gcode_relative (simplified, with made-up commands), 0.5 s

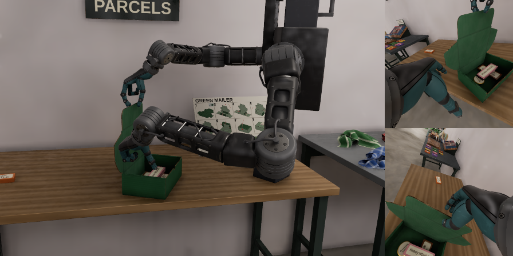R 590 112 321, -1 10 -100, 100 7 -1, 26, tips 15 26 125, 23 67 126, 6 68 125, -10 40 66. L 458 352 177, -6 -41 -91, -97 23 -4, 72, tips 15 12 123, 15 -106 123, 6 -43 74, -10 -40 66. Base. Camera -24 1416 597, 27 -93 -25, -96 -28 3

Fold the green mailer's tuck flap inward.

T1 G91 G1 X-0.8 Y0.2 Z-10.5 A0.0 B0.0 C0.0 S16.2
T1 M100 (thumb) 0.4 5.4 -0.4
T1 M100 (index) -0.3 -5.9 -0.1
T1 M100 (middle) 0.0 -5.2 -0.1
T2 G91 G1 X0.0 Y0.0 Z0.0 A0.0 B0.0 C0.0 S71.7
